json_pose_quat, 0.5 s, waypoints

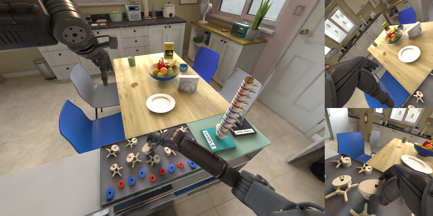R 482 8 61, -11 43 -90, 97 24 0, 22, tips 13 14 104, 13 61 105, 5 37 60, -8 34 54, -18 33 48. L 556 120 434, 0 0 -100, -100 0 0, 81, tips 13 10 103, 18 -89 104, 3 -90 105, -11 -90 102, -24 -88 86. Base. Head -8 44. Camera 135 -11 663, 71 -10 -70, -14 -99 0
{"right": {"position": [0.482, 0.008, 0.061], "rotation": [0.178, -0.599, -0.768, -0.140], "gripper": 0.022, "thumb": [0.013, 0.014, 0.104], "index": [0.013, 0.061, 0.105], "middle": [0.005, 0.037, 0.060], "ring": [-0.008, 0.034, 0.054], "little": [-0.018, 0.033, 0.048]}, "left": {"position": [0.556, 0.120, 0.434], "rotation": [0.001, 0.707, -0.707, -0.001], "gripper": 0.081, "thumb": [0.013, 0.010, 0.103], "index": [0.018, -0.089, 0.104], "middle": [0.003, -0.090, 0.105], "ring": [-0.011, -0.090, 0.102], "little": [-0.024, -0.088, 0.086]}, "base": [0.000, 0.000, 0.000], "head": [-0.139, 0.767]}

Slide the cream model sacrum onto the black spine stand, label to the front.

{"right": {"position": [0.513, -0.030, 0.166], "rotation": [0.184, -0.687, -0.683, -0.167], "gripper": 0.007, "thumb": [0.014, 0.036, 0.099], "index": [0.016, 0.038, 0.099], "middle": [0.005, 0.037, 0.056], "ring": [-0.008, 0.034, 0.051], "little": [-0.017, 0.033, 0.045]}, "left": {"position": [0.555, 0.121, 0.435], "rotation": [0.000, 0.707, -0.707, -0.001]}, "head": [-0.141, 0.767]}
